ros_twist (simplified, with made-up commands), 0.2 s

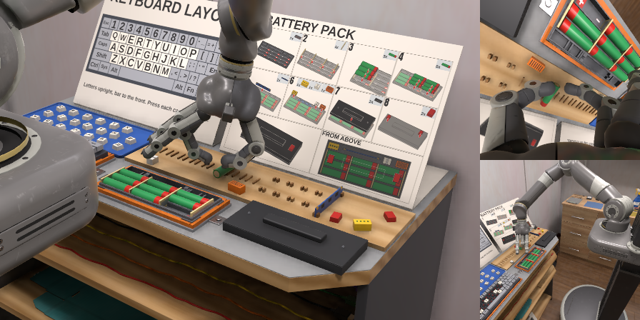R 613 90 49, -9 15 -98, -49 85 18, 15, tips 0 -20 158, 30 122 159, 0 17 160, -30 122 159. Base. Camera -289 -550 589, 76 49 -43, 55 -83 2

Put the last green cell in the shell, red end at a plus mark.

twist: {linear: {x: 0.144, y: 0.021, z: 0.006}, angular: {x: -0.04, y: 0.02, z: -1.72}}
gripper: {position: 0.015}
thumb: {thumb_x: 0.000, thumb_y: 0.000, thumb_z: 0.000}
index: {index_x: 0.000, index_y: 0.000, index_z: 0.000}
middle: {middle_x: 0.000, middle_y: 0.000, middle_z: 0.000}
ring: {ring_x: 0.000, ring_y: 0.000, ring_z: 0.000}
cmd_vel: {linear: {x: 0.000, y: 0.000}, angular: {z: 0.00}}
